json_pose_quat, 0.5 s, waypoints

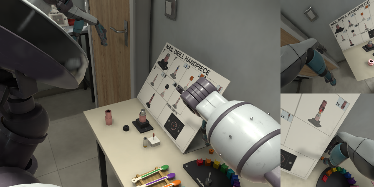R 727 21 65, 1 6 -100, 98 -18 0, 23, tips 22 36 153, 34 79 155, 9 80 155. L 526 579 277, 0 0 -100, -100 0 0, 119, tips 21 13 152, 30 -130 154, 6 -130 154. Camera 155 -376 628, 48 72 -51, 84 -55 1
{"right": {"position": [0.727, 0.021, 0.065], "rotation": [0.021, -0.768, -0.640, -0.025], "gripper": 0.023, "thumb": [0.022, 0.036, 0.153], "index": [0.034, 0.079, 0.155], "middle": [0.009, 0.080, 0.155]}, "left": {"position": [0.526, 0.579, 0.277], "rotation": [0.000, 0.707, -0.707, 0.000], "gripper": 0.119, "thumb": [0.021, 0.013, 0.152], "index": [0.030, -0.130, 0.154], "middle": [0.006, -0.130, 0.154]}}

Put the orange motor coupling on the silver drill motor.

{"right": {"position": [0.727, 0.024, 0.023], "rotation": [0.018, -0.766, -0.642, -0.029], "gripper": 0.022, "thumb": [0.021, 0.037, 0.154]}, "left": {"position": [0.525, 0.578, 0.278]}}
